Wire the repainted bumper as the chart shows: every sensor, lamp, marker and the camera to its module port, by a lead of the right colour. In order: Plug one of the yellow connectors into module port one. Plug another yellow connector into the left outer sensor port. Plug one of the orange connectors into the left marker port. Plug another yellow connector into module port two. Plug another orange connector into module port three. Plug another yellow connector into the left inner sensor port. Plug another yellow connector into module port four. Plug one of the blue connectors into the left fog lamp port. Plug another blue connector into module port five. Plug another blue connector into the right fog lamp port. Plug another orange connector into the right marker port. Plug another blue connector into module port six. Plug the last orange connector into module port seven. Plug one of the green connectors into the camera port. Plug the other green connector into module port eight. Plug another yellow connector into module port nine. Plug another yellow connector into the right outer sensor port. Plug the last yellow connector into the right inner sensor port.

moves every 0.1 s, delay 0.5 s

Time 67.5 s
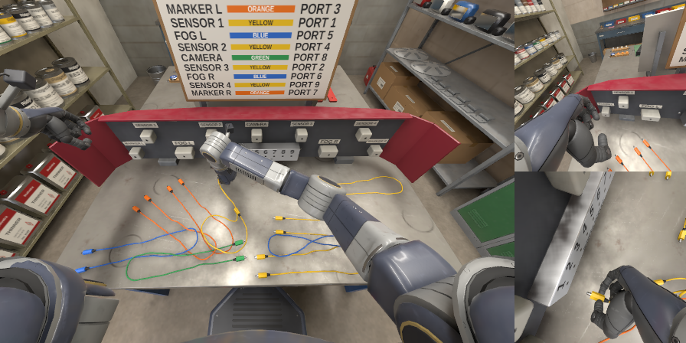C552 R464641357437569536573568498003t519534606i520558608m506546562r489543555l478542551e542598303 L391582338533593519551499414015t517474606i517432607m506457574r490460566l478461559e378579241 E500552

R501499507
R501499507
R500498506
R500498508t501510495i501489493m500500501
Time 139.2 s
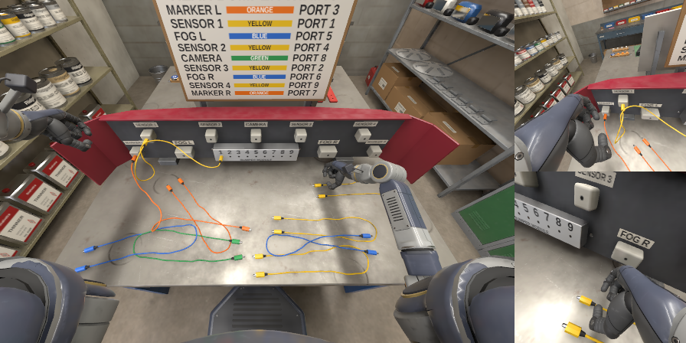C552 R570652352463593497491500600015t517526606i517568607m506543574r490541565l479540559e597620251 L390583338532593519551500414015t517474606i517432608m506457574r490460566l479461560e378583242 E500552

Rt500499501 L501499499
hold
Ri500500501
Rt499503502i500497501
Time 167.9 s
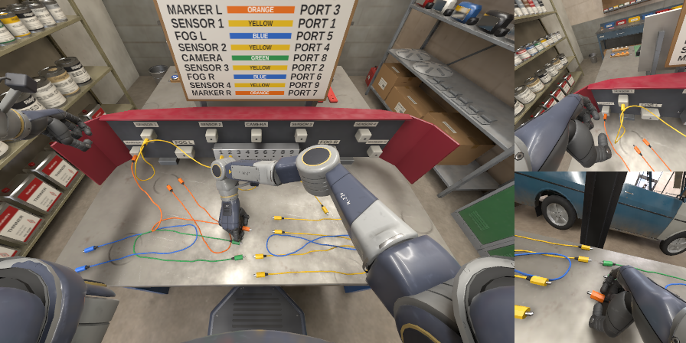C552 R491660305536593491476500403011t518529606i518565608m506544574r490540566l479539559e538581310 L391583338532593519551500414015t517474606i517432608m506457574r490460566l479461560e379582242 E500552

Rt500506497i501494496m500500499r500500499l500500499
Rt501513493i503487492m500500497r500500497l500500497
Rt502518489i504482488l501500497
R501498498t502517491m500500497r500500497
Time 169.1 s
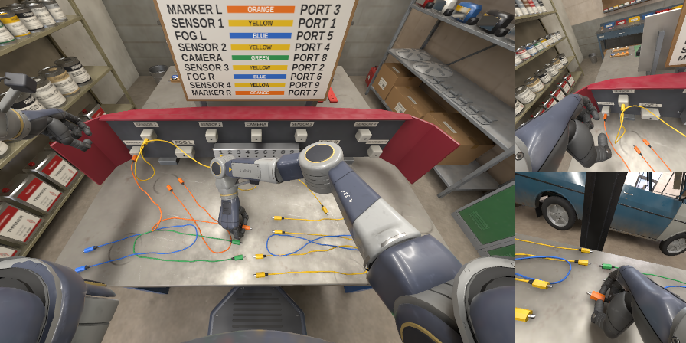C552 R491655305536593491476500403002t518534606i518557608m507544568r490540561l479540555e539579311 L391583338532593519551500414015t517474606i517432608m506457574r490460566l479461560e379582242 E500552

Rr499501499l500501499
Rt501508496
Rr499501499
hold
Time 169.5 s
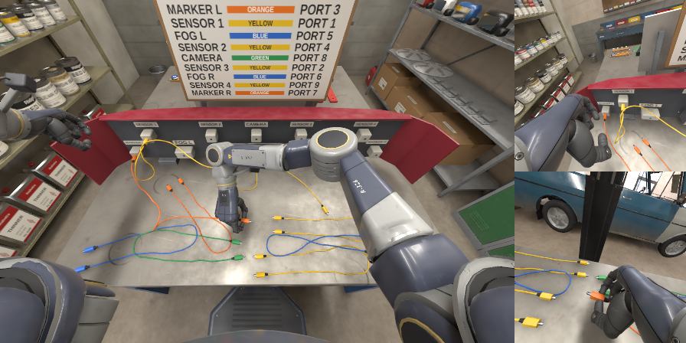C552 R491642305536593491476500403002t518534606i519558608m507544564r491540558l479541552e543571313 L391583338532593519551500414015t517474606i517432608m506457574r490460566l479461560e379582242 E500552

R500498501501497500500
R499496504503492501500r500502499
R498493508505486501500
R497491511507480500500
R497489514509475500500
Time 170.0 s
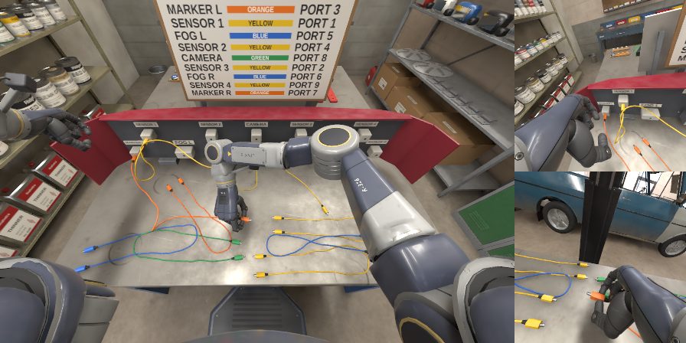C552 R491640305537593491476500403002t518534606i519558608m507545563r490541556l478542551e544570313 L391583338532593519551500414015t517474606i517432608m506457574r490460566l479461560e379582242 E500552

R497488516510473501500
R497487517510472502500
R497488517509472502500
R498489517509473503500
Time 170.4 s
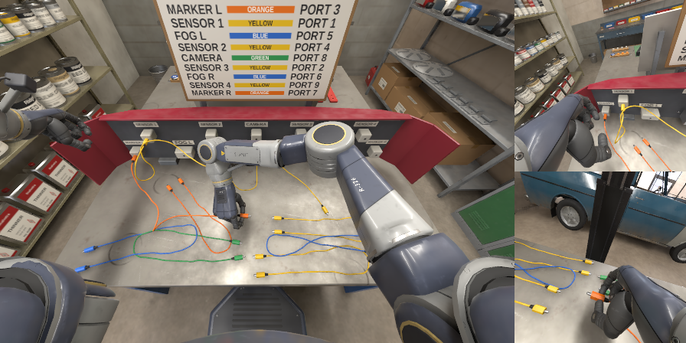C552 R490638307537593499487504401002t518534606i519558608m507545563r490543556l478542551e540568313 L391583338532593519551500414015t517474606i517432608m506457574r490460566l479461560e379582241 E500552

R498490517509473504500
R499494519508473505500
R499498519507472506500
R499503520506472507500
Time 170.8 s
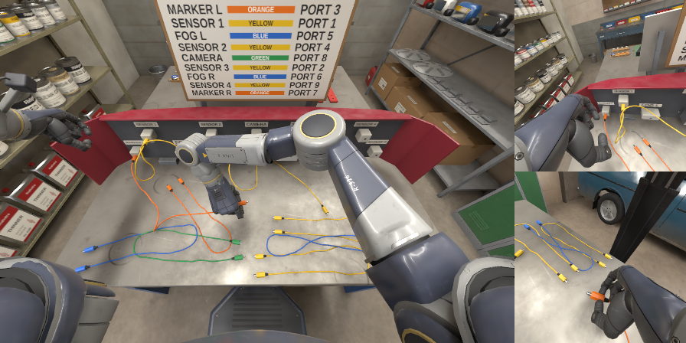C552 R488633317529591529531519407002t518534606i519558608m507545563r490543556l478542551e533560312 L391583338532593519551500414015t517474606i517432608m506457574r490460566l479461560e379582242 E500552

R499507521505473508500
R499508523504473510500
R499508524502473510500t502510495i502488493
R499509524502474510500t502509496i502489494
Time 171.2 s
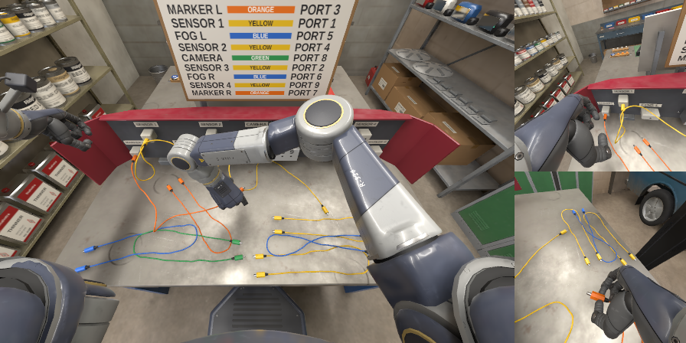C552 R486630326507588547564533430002t518534606i519558608m507545563r490543556l478542551e533553312 L391583338532593519551500414015t517474606i517432608m506457574r490460566l479461560e379582242 E500552

R499510524502476509500t502511495i502488493
R500511525501482507500t501509496i501489494
R500511524501488505500t501511494i499487492
R500511522500494503500t502513493i498486491
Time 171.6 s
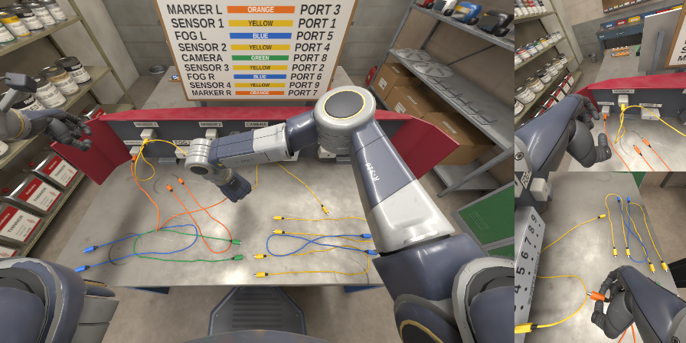C552 R484632335479584550580544460002t518534606i519558608m507545563r490543556l478542551e541550313 L391583338532593519551500414015t517474606i517432608m506457574r490460566l479461560e379582242 E500552

R501510519500498501500t503515492i501484490
R500507513t501511494i502488493m500501499
R501504507t501508496i502491495
R501501503
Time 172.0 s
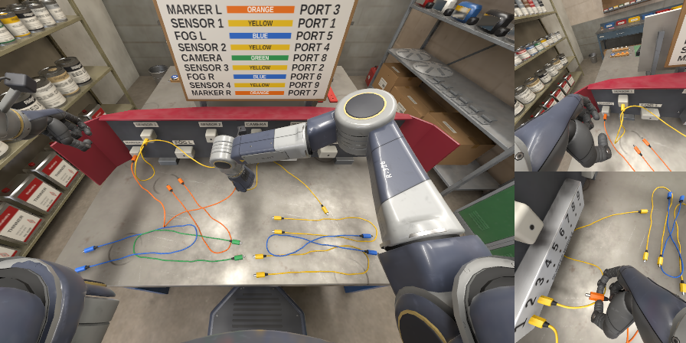C552 R482637347451578539582556491002t518534606i522557608m507545563r490543556l478542551e551552315 L391583338532593519551500414015t517474606i517432608m506457574r490460566l479461560e379582242 E500552

hold
Rt500508496m500499501
hold
hold
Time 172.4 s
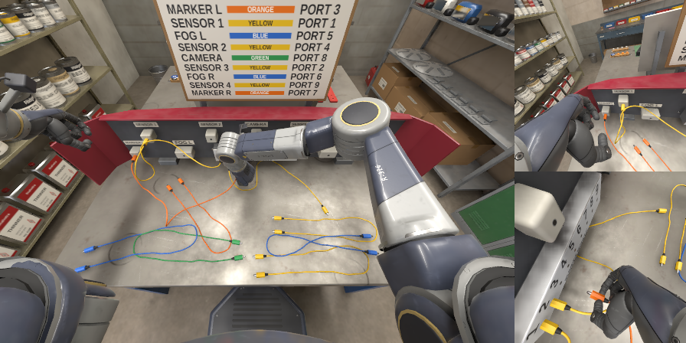C552 R481641354448577537582557494003t519534606i518557608m507545562r490543556l478542551e551556315 L391583338532593519551500414015t517474606i517432608m506457574r490460566l479461560e379582241 E500552

hold
hold
R501499506501499500500
R501500514502497500500
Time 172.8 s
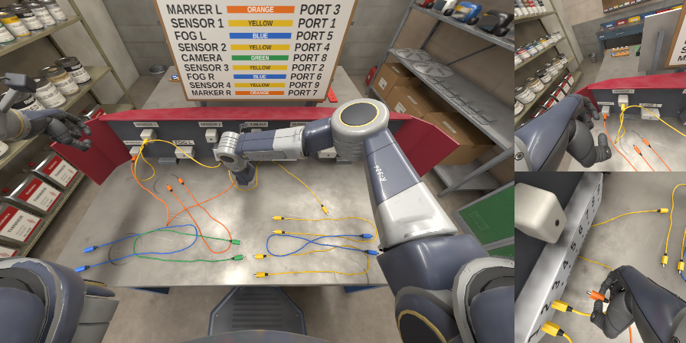C552 R482642355449577537582557494003t519534606i519558608m507545562r490543556l478542551e551557315 L391583338532593519551500414015t517474606i517432608m506457574r490460566l479461560e379582241 E500552

R501500519502497500500
R501500519502497500500
R501499516
R501499512
R501499509
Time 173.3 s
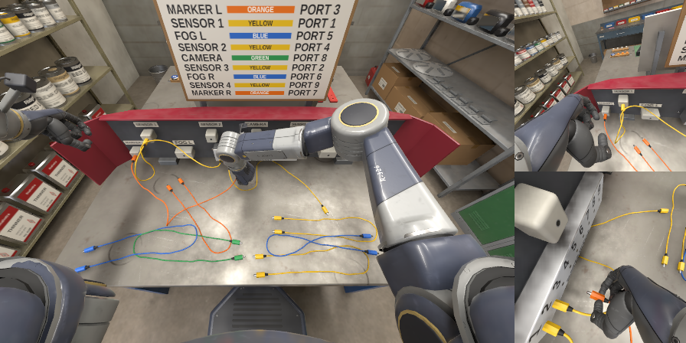C552 R482641356448577537582557495003t519534606i519558608m507545563r490543556l478542551e551557315 L391583338532593519551500414015t517474606i517432608m506457574r490460566l479461560e379582241 E500552

R501499507
R501498506
R501498506
R500498508t501509496i502490494
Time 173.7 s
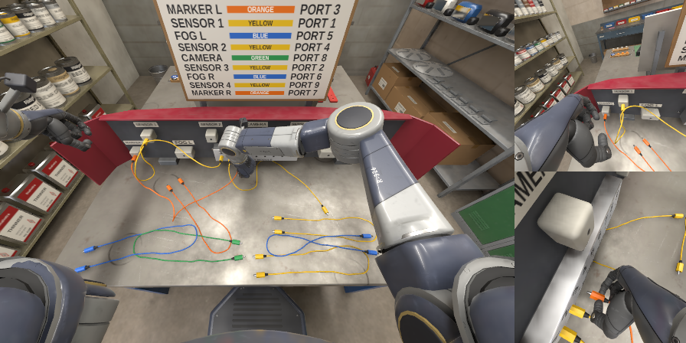C552 R482642364447576537582557499003t519534606i519558608m507545563r490543556l478542551e550558315 L391583338532593519551500414015t517474606i517432608m506457574r490460566l479461560e379582241 E500552

R500498509t501511495i502488493
R500497510t502513493i502486491
R500497510t503515492i502484490
R501497510t504516491i503482489
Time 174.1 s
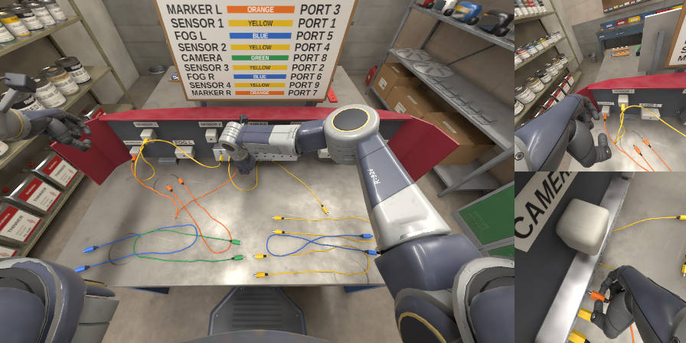C552 R481642368447576537582557499003t519534606i519558608m507545563r490543556l478542551e549559315 L391583338532593519551500414015t517474606i517432608m506457574r490460566l479461560e379582241 E500552

R501498510t504518490i504481488
R501497510t503518490
R502495510
R503496506
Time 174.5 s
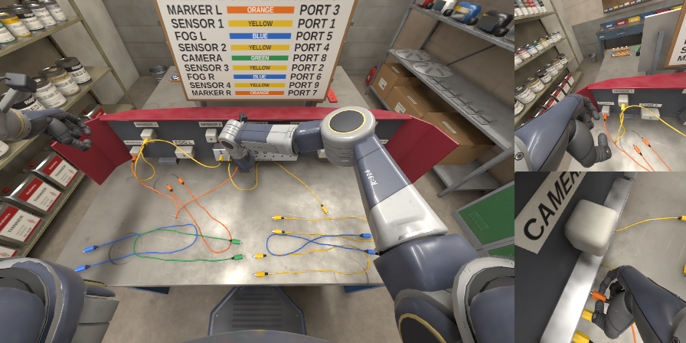C552 R481642370447577536582557499002t517534605i520558607m507545563r490543556l478542551e547561315 L391583338532593520551501414015t517474606i517432608m506457574r490460566l479461560e379582242 E500552

R503498501
R502499497
R502498496
R502498498
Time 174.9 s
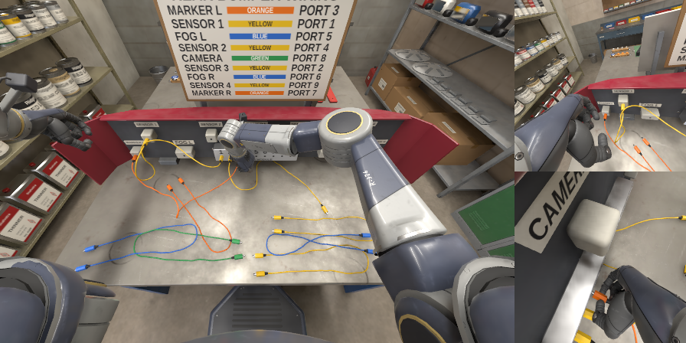C552 R481642371447577537582557499001t516535604i518558607m507545563r490543556l478542551e546561316 L390583338532593520551501414015t517474606i517432608m506457574r490460566l479461560e379582243 E500552

R502499500t502514492i503484491m500501499
R501499501t502512494i502487493
Rt501507496i501491495
Rt502508496i501489494
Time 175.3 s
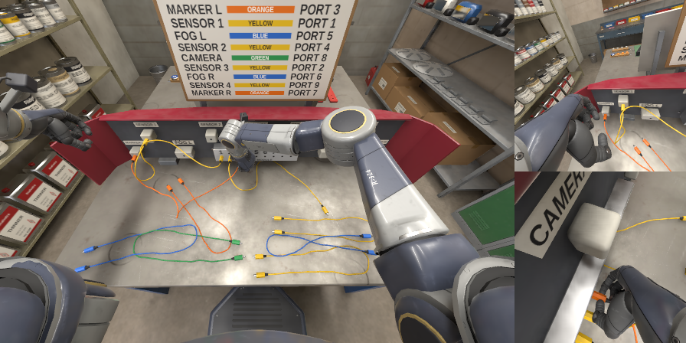C552 R481642370447576537582557499001t517535605i519558607m507545563r490543556l478542551e548560315 L391583338532593519551500414015t517474606i517432608m506457574r490460566l479461560e379582242 E500552

Rt502510495i501487493
Rt502508496i502489494
Rt502507496i502491495
R501499499t501502499i501497499
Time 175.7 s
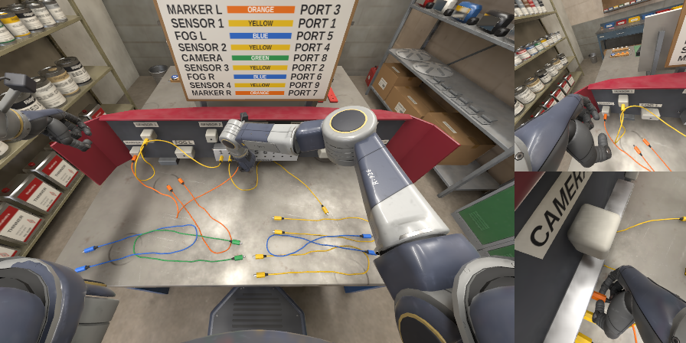C552 R482642371447576537582557499002t517535605i519558608m507546562r490543556l478542551e548560315 L391583338532593520551501414015t517474606i517432608m506457574r490460566l479461560e379582241 E500552

R501499498t500499500i500501500
Rt500498501i500502500
R501499498t500496501i499502500
Rt500496500i499503499
Rt500492501i499508499m500499505r500498504l500498504
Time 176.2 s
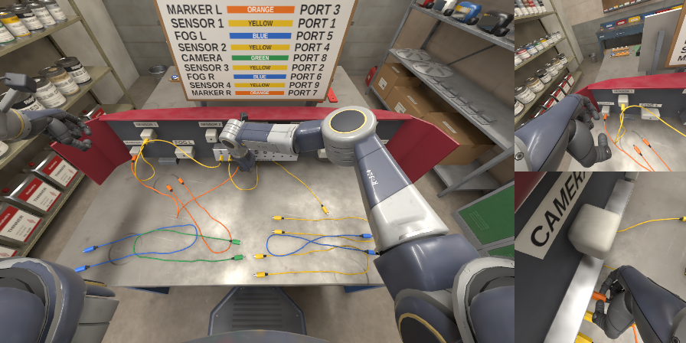C552 R482641371447576537582557499003t517535605i518559608m507546562r490543556l478542551e548560315 L391583338532593519551500414015t517474606i517432608m506457574r490460566l479461560e379582242 E500552

Rt500495500i499506499m500498507l500499503
Rm500499506r500498507l501498506
Ri500501500m500500506r500500504l501499504
Rm500500505r500500504l500500503e501508500
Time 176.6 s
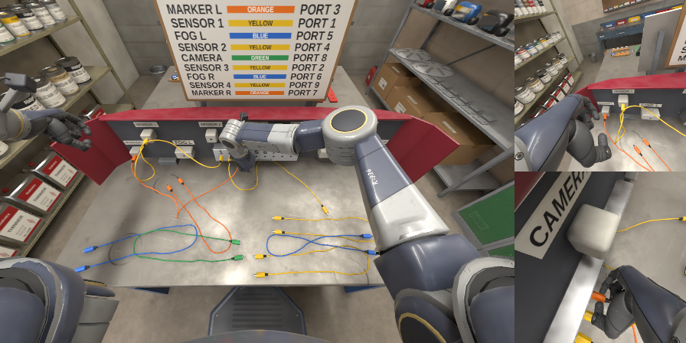C552 R482641370447576537582557499008t517531606i518561608m507546562r490543556l478542551e548560315 L391583338532593519551500414015t517474606i517432608m506457574r490460566l479461560e379582241 E500552

Rm500500504l500500502e505513499
Rr500500502e505517499
Re505520498
R502499498r500499501l501500501 L504501497500499500500
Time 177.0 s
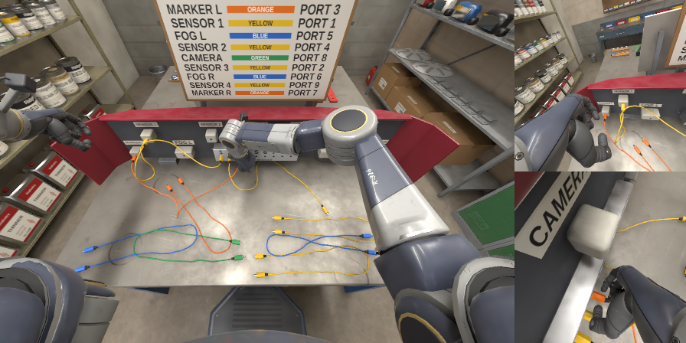C552 R482641370447576537582557499016t517525606i517568607m507544569r490541562l478539556e548560315 L391583338532593519551500414015t517474606i517432608m506457574r490460566l479461560e379582241 E500552

R504496498r500499501e506506499 L509502495500495500500
R506491495 L518507491500489500500
R509486489 L530512485500482500500
R511481483 L540516480499477500500e503507505
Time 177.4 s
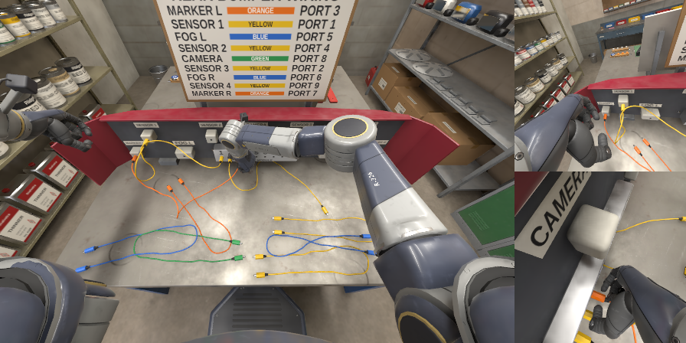C552 R482642370447576537582557499016t517525606i517568607m507544574r490541565l478539559e550565315 L391584338532593519551500414015t517474606i517432608m506457574r490460566l479461560e379583241 E500552

R513479476500499500500 L547519478499473500500e501502516
R518477475501496499500 L550520478500471500500e497486528
R528479478501494497500 L549520478500471500500e497475545
R534481483501492495500 L545519479499473500500e501466559
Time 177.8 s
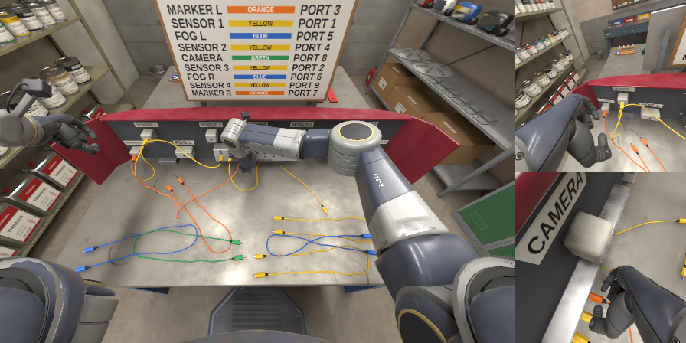C552 R483639369447576537582557499016t517525606i517568607m507544574r490540566l479539559e553568314 L396586335530593523561500420015t517474606i517432608m506457574r490460566l479461560e379584240 E500552

R535484489501492495500 L540516482499476500500e504447562
R535486493501492495500 L535514484499479500500e512429561
R536487494501491495500 L533514484498480500500e528425562
R540485494501490495500 L536515483498477500500e546435567
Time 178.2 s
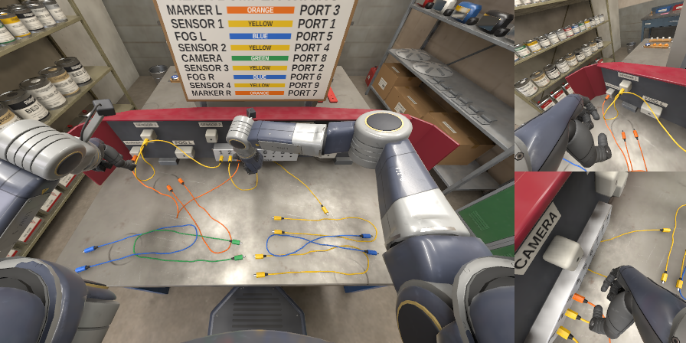C552 R490630359447576536583556503016t517525606i517568607m507544574r490540566l479539559e563562315 L415595327518593533587500451015t517474606i517432608m506457574r490460566l479461560e379583245 E500552

R543483494501490494500 L540515481499475500500e561454566
R547482493501489493500 L545517480499473500500e568474560
R551481492502488493500 L548519479499470500500e573488551
R552480492502488493500 L550520478499469500500e574494540
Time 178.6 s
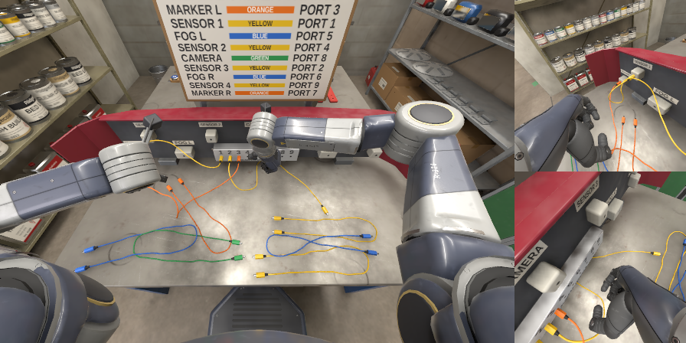C552 R505623355448580531586550514016t517525606i517568607m507544574r490540566l479539559e577555312 L431602319506592538599500484015t517474606i517432608m506457574r490460566l479461560e381562270 E500552

R551480492502487493500e539490464 L551520477499469500500e570494528
R550480492502487493500e540505461 L551520477499469499500e565495518
R550480492503488494500e538513458 L551521478499469499500e559496510
R550480492504488494500e534508453 L550521479499470498500e550506507
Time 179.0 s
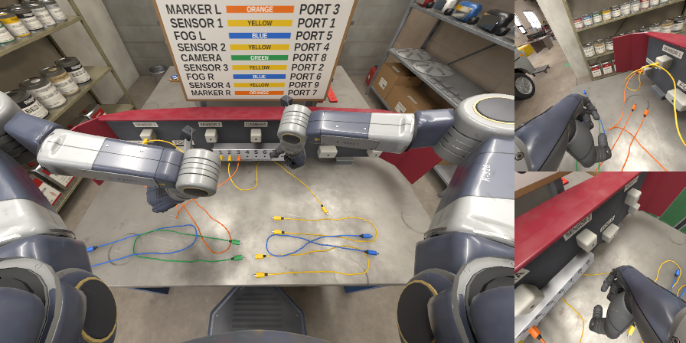C552 R524616352452584525586541529016t517525606i517568607m507544574r490540566l479539559e593548304 L448610311492592537598500521015t517474606i517432608m506457574r490460566l479461560e405542298 E500552

R550480492505487494500 L550521479499470498500
R550480492505487494500 L550521479499469498500
R550480491506488495500 L549521479500469498500
R550480491506488495500 L549521479500469498500
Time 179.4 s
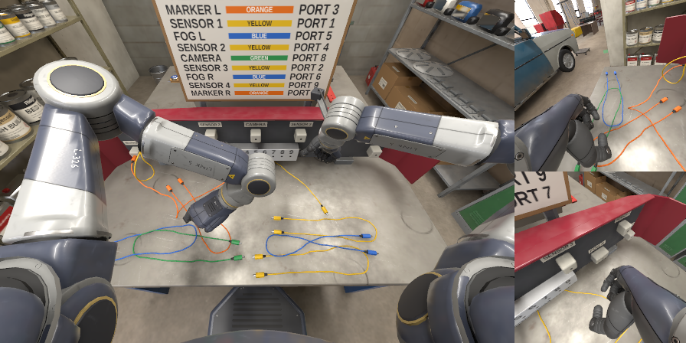C552 R547608349456588519583531547016t517525606i517568607m507544574r490540566l479539559e610544288 L468619302475592530578501563015t517474606i517432608m506457574r490460566l479461560e435540311 E500552

R551480491505487495500e510509451 L549522480500470498500
R551480492505487495500e508518455 L543523483499474499500e516530500
R551480492506487494500e504519461 L535523486499478499500
R548481492505488494500 L523523490500485498500
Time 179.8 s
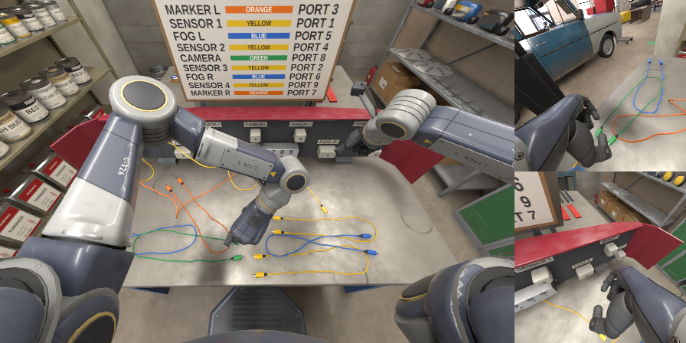C552 R569599346460590517574521564016t517525606i517568607m507544574r490540566l479539559e623545266 L489628293465592516543500590015t517474606i517432608m506457574r490460566l479461560e454546314 E500552

R542483492505489495500 L512522495501492498500
R531487494504492496500 L504517498
R520491496502495498500 L501511499
R509495498501497499500 L500505500
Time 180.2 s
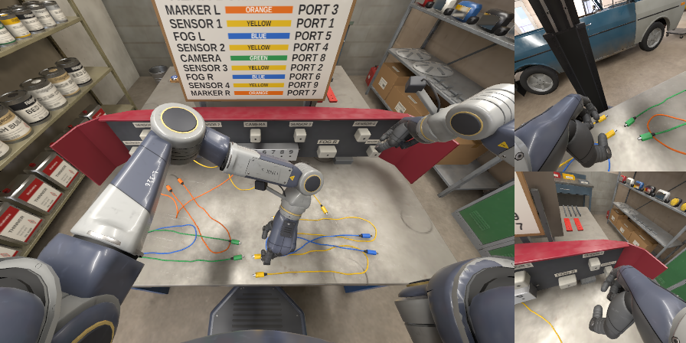C552 R592591343463591518562510578016t517525606i517568607m507544574r490540566l479539559e628549243 L507638284461592501503501600015t517474606i517432608m506457574r490460566l479461560e463558314 E500552

hold
R499499498
hold
hold
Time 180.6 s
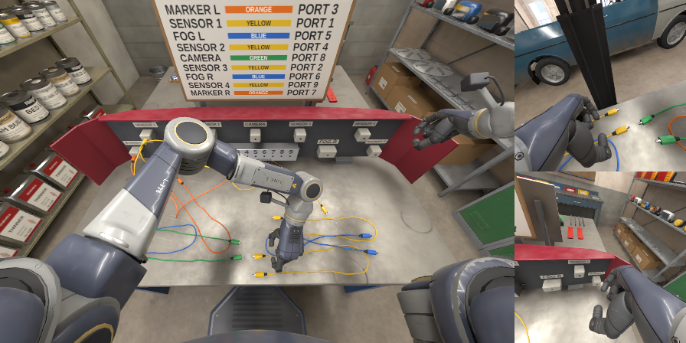C552 R609584340467592519551501586016t517525606i517568607m507544574r490540566l479539559e628554232 L512646282462592498493500600015t517474606i517432608m506457574r490460566l479461560e466565313 E500552

hold
R498499500
R496499500
L499500499
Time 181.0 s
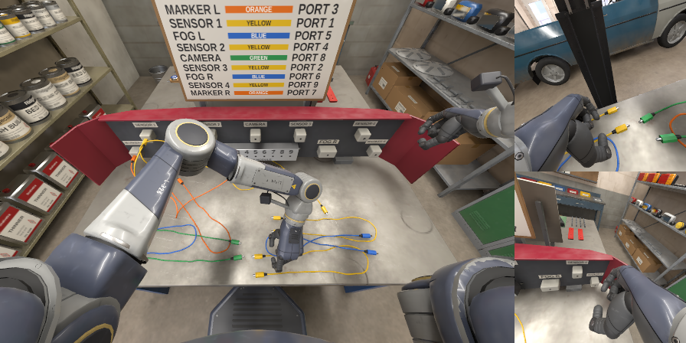C552 R611584340467593519549500587016t517525606i517568607m507544574r490540566l479539559e628555231 L512647282462593497493500600015t517474606i517432608m506457574r490460566l479461560e466566313 E500552

hold
hold
L499500499
L494505499
L489510499
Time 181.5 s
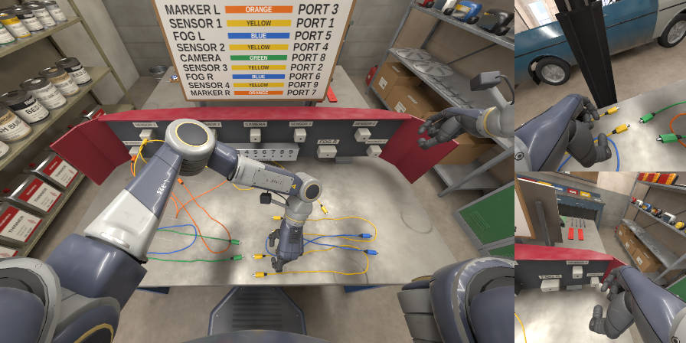C552 R611584340467592519549500587016t517525606i517568607m507544574r490540566l479539559e628554231 L512647282462593497493500600015t517474606i517432608m506457574r490460566l479461560e466566313 E500552

L483516499
L480520499
L485520499
L491518499
L495514499
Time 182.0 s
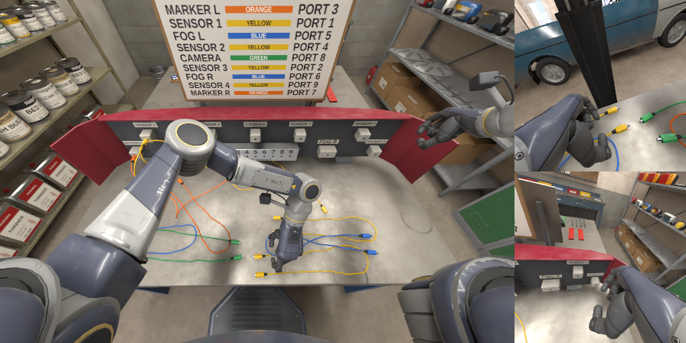C552 R610584340467592519549500587016t517525606i517568607m507544574r490540566l479539559e628554231 L512648282462593497493500600015t517474606i517432608m506457574r490460566l479461560e465566313 E500552

L497510499
hold
Lt500500501
hold
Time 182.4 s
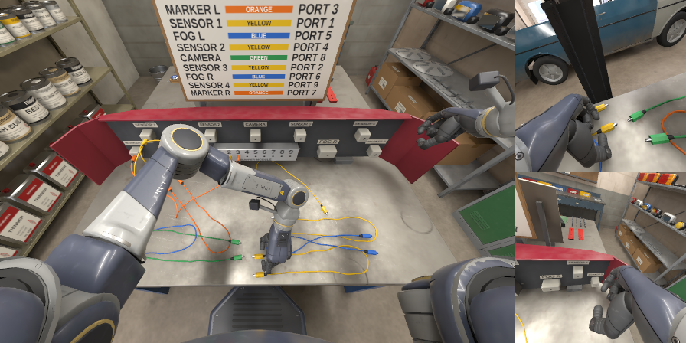C552 R610584340467593518549500587016t517525606i517568607m507544574r490540566l479539559e628554231 L505656282462593497493500600015t517474606i517432608m506457574r490460566l479461560e461570313 E500552

hold
Lt500496501i500504501
hold
Li500504501
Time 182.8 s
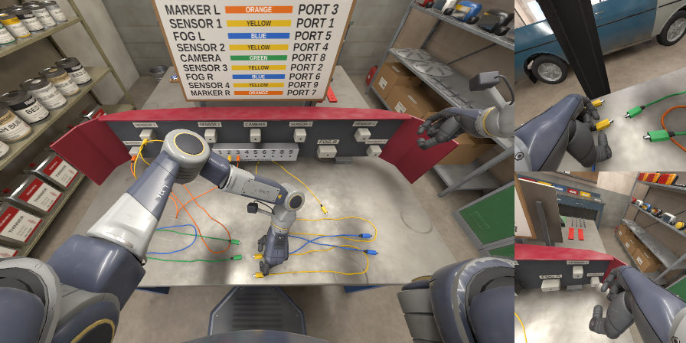C552 R610584340467592519549500587016t517525606i517568607m507544574r490540566l479539559e628554231 L504660282462593497493500600015t517474605i518432607m506457574r490460566l479461560e461572313 E500552

Lt499497500i500505500
hold
Lt499498500i500505500
Lt499498501i500504501
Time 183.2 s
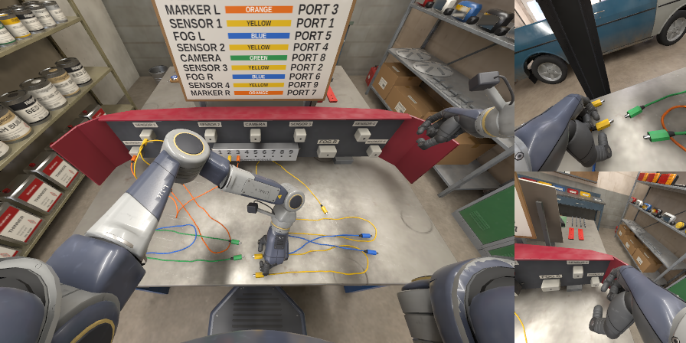C552 R610584340467592519549500587016t517525606i517568607m507544574r490540566l479539559e628554231 L504660282463593498493500600012t518472606i518434607m506457574r490460566l479461560e461572313 E500552

Lt500497501i501504501
Lt500498499i500502499
Lt501491495i502509494m500500497r500500498l500500498
Lt501484491i503515490r500500497l501500497
